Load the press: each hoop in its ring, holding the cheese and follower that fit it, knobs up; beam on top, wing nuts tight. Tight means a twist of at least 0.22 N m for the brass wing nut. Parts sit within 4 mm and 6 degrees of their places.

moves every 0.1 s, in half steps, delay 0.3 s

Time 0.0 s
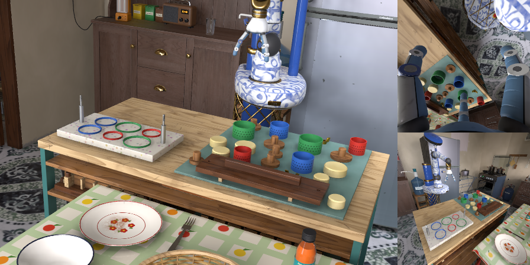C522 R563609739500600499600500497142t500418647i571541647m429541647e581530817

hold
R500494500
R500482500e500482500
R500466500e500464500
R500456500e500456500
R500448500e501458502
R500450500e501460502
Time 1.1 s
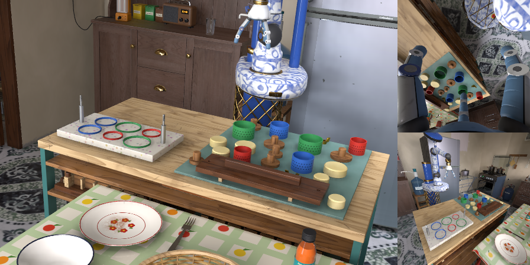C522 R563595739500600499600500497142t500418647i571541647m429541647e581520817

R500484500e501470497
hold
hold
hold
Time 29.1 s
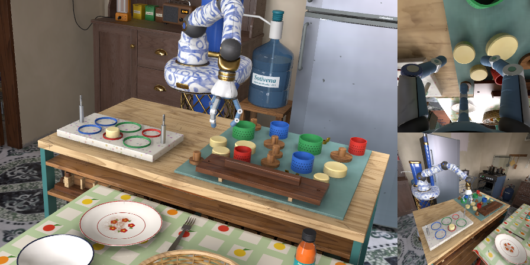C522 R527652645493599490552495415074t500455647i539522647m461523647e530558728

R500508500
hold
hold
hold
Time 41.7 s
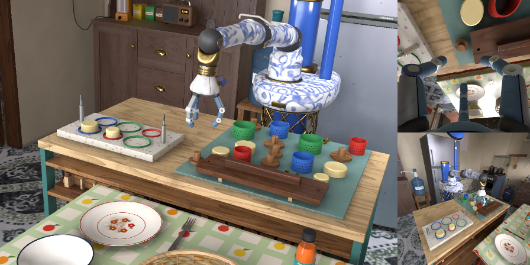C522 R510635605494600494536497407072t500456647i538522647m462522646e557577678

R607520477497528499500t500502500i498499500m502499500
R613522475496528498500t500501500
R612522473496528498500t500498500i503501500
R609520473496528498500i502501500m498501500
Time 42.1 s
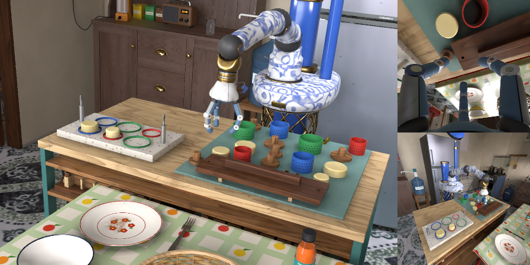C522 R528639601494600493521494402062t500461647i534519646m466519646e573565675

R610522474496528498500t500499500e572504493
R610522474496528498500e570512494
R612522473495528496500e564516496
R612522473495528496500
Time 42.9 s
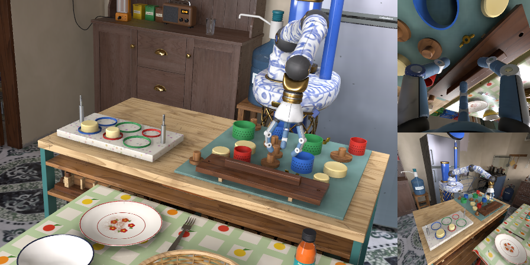C522 R577649590493599489478488403061t500461646i533519646m466519646e604565672

R564522484496516498500
R543522488499510498500
R526520495499504498500
R512512497
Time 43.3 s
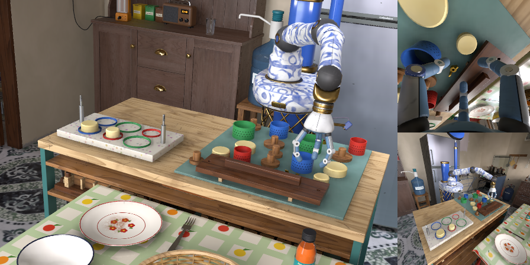C522 R598654585493599488460486409061t500461646i533519646m466519646e613572671

R506504498
hold
hold
hold
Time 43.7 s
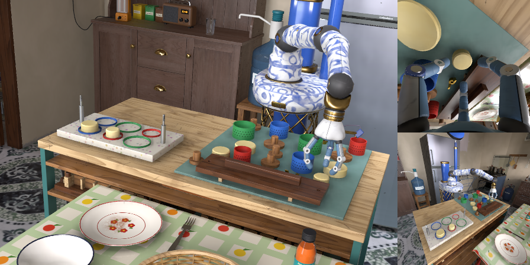C522 R605658583493599487455485412061t500461646i533519646m466519646e615577670

R500500500
R500502500
R498518501
R498534501
R498538501
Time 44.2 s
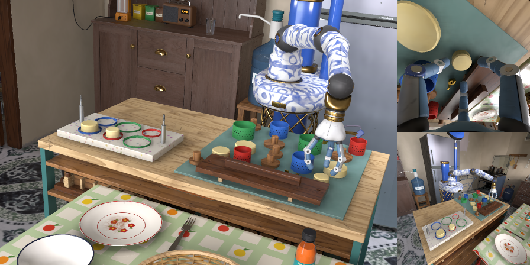C522 R606658583493599487456485412061t500461646i533519646m466519646e615577670

R498530501
R500516500
hold
hold
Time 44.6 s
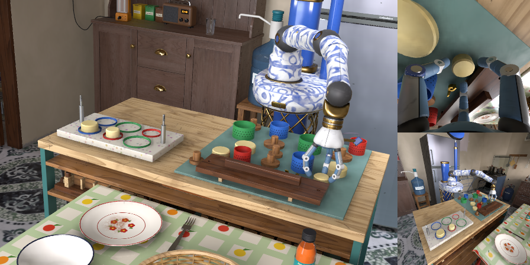C522 R605665583493599487455486412061t500461646i533519646m466519646e615580669

hold
Rt500505500i496498500m504498500
hold
Ri496498500
Rt500505500i496498500m504498500
Rt500505500i496498500m504498500
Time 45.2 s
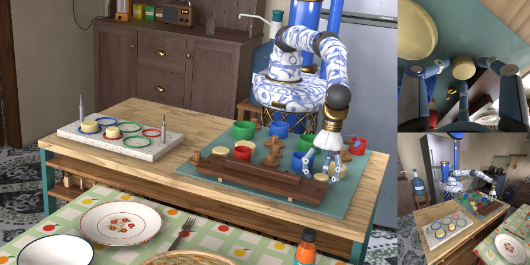C522 R605666583493599487456485412060t500462646i533519646m467519646e615582669

Ri496498500
Rt500505500i496498500m504498500
Rt500499500i501500500
Rt500502499i497498499
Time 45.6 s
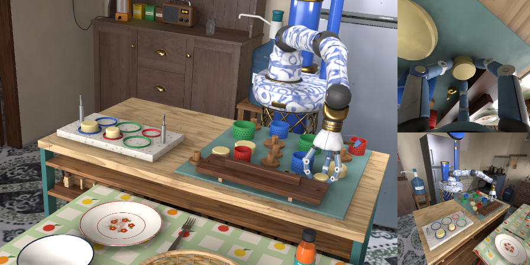C522 R605666583493599487456485412048t500469646i528516646m472516646e615582669

Rt500506498i492495497m507496498
Rt500511496i487492495m511494495
Ri487493495m511493495
R498488501
R498466501t500509497
R497442502500502500500m511494496
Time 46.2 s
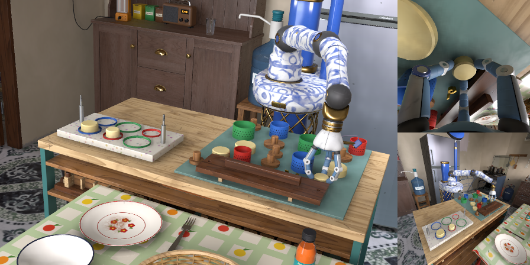C522 R605666583493599487456485412044t500471646i526515646m474515646e615582669

R492420506
R468418517
R434430534e497426521
R407452548
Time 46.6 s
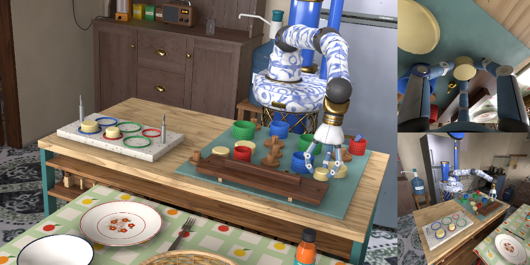C522 R605659583493599487455485412043t500471646i526515646m474515646e615577670

R394476554500502500500
R389494557
R390500559
R390500559503502501500
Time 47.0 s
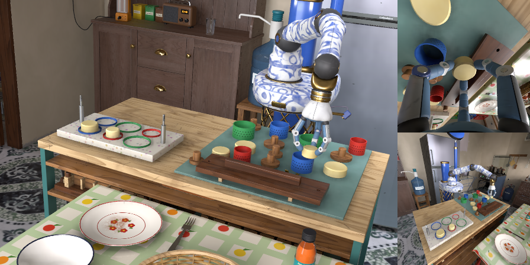C522 R592645590494599487455485412043t500471646i526515646m474515646e614561675

R389498557e455476508
R389498557e453480509
R391498556e447482511
R389500557500502500500e443488509
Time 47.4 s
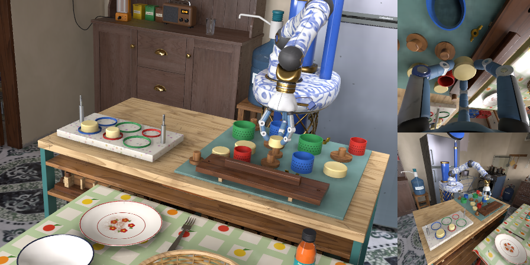C522 R567644602494599487454485413043t500471646i526515646m474515646e604551678

R389500557
R391498556501502502500
R391498556
R391500556
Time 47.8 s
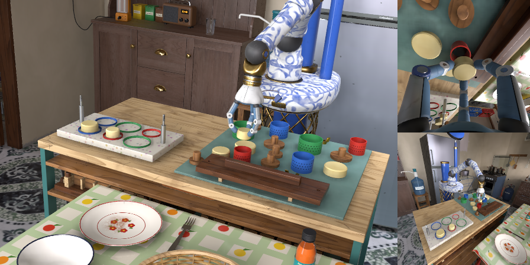C522 R543644615494599487453485413043t500471646i526515646m474515646e592547680

R389500557500502500500
R389498557
R392498558e434520513
R389498557
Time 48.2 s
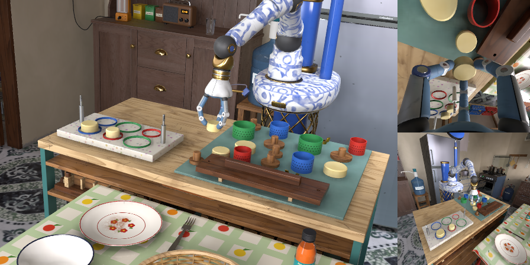C522 R518644627493599487452486413043t500471646i526515646m474515646e578547683

R391500556500502500500
R394506554
R400516552499502503500i489492496
R418530543499502503500
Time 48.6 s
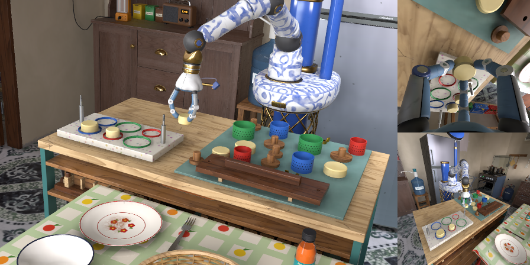C522 R493644640493599488452486414043t500471646i526515646m474515646e562551687

R442546529
R468552517
R486542507
R497528502
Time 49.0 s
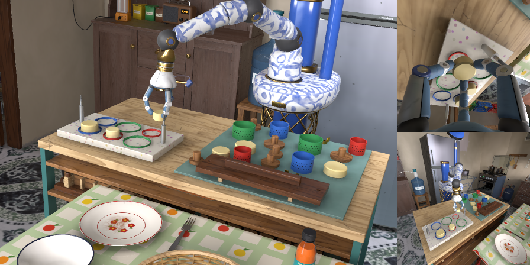C522 R472647651493599488450486414043t500471646i526515646m474515646e546560692

R500514500
R500504500
hold
hold
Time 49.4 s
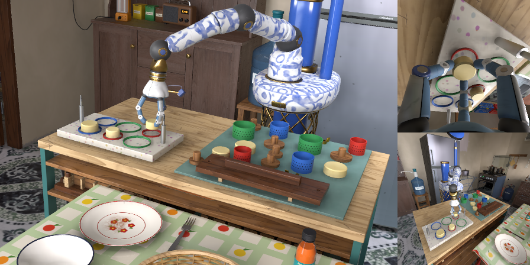C522 R467657653493599488450486414043t500471646i526515646m475515646e541567693

hold
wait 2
R498506494502500496500
R495514489504500495500i488494496m510493496
R496518493502500496500
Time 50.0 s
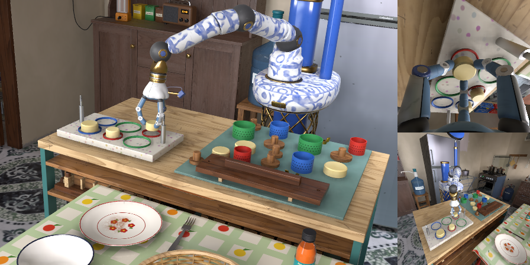C522 R467658653492599488450485414043t500471646i526515646m475515646e541567693

R499514498
R502508499
hold
R500500500
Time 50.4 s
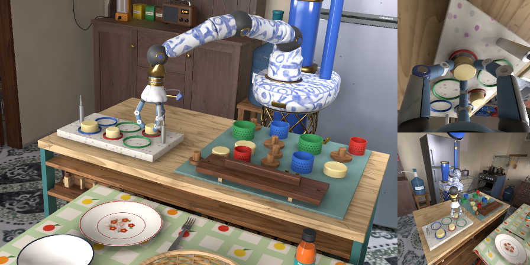C522 R466661652495599489450489414043t500471646i526515646m474514646e539572693

hold
Rt500507498i492495497m508495497
Rt500502499i497498499m503498499
Rt500499500i501500500m499500500
Rt500499500i501501500m499501500
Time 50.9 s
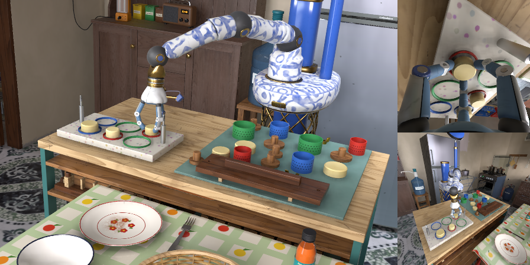C522 R467661652495599489450488414043t500471646i526515646m474514646e539573693

Rt500498500i501501500m498501500
Rt500498500i502501500m498501500
Rt500494500i505503500m495503500
Rt500489500i510506500m490506500
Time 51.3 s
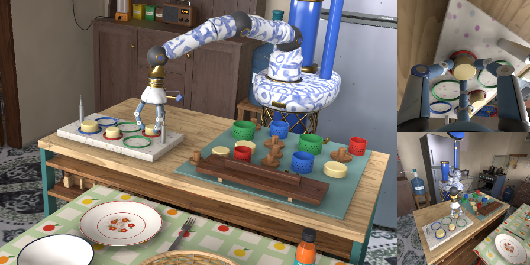C522 R467661652495599489450488414046t500469646i527516646m473515646e539573693

Rt500484500i514508500m486508500
Rt500485500i513507500m487508500
hold
hold
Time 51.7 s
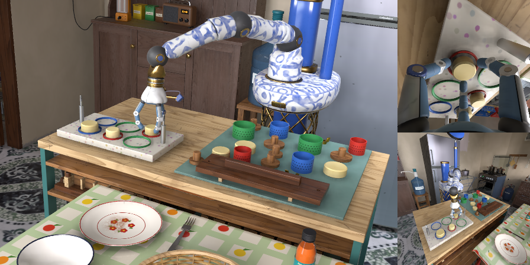C522 R467661652495599489450488414061t500461646i533520646m466519646e538573693

hold
hold
hold
hold
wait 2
